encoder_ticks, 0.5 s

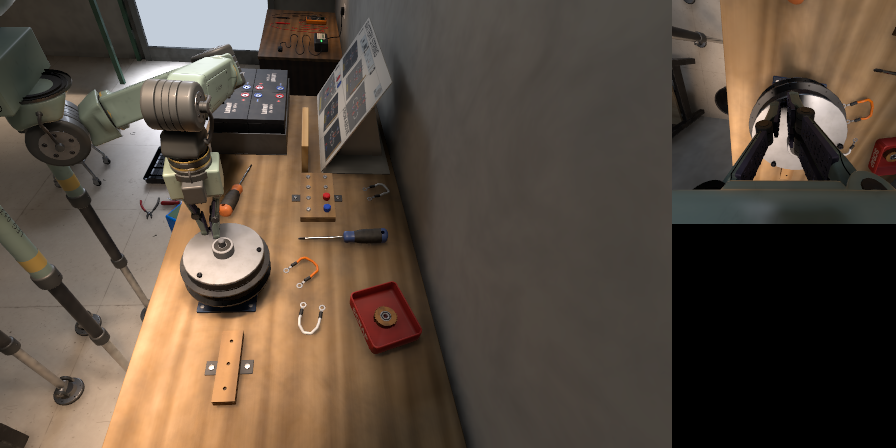R joints -18 103 67 113 69 105 168, 536 -269 118, 1 0 -100, 100 2 1, 8. Torso joints 596. Camera 649 -766 636, 18 66 -73, 98 -19 7
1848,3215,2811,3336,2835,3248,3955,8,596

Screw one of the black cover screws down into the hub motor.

1816,3281,2853,3333,2794,3181,3493,14,596
